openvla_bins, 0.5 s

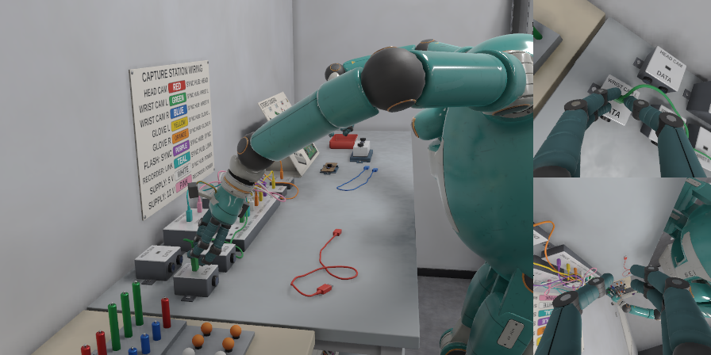R 214 -141 1684, -4 83 -56, 91 -20 -36, 23, tips 0 -21 145, 12 19 147, -12 19 147. L -135 143 1096, -50 82 29, -20 -43 88, 10, tips 0 11 145, 12 -9 147, -12 -22 146. Base. Camera 1275, -3 -97 -24

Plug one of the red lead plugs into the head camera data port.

128 128 128 128 128 128 46 128 128 128 128 128 128 128 128 128 130 132 129 127 128 128 22 128 128 129 128 128 128 128 128 128 128 128 128
